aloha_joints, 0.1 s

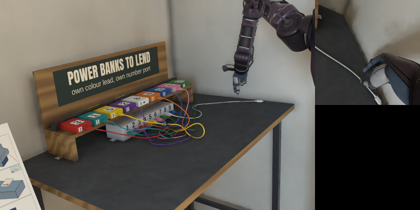R joints 39 126 -129 101 -147 24 -23, -109 -618 897, 0 0 -100, -59 -81 0, 15, tips 13 26 105, 20 53 105, 5 54 105, -8 34 55, -18 33 50. Torso joints 692. Base. Camera 978 532 1322, -47 -83 -29, -85 51 -9
[0.687, 2.196, -2.248, 1.754, -2.558, 0.423, -0.402, 0.19, 0.013, 0.026, 0.105, 0.020, 0.053, 0.105, 0.005, 0.054, 0.105, -0.008, 0.034, 0.055, -0.018, 0.033, 0.050, 0.692, 0.000, 0.000, 0.000]

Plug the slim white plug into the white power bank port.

[0.694, 2.184, -2.259, 1.744, -2.548, 0.422, -0.396, 0.19, 0.013, 0.025, 0.105, 0.020, 0.054, 0.106, 0.005, 0.053, 0.106, -0.008, 0.034, 0.056, -0.018, 0.033, 0.051, 0.692, 0.000, 0.000, 0.000]
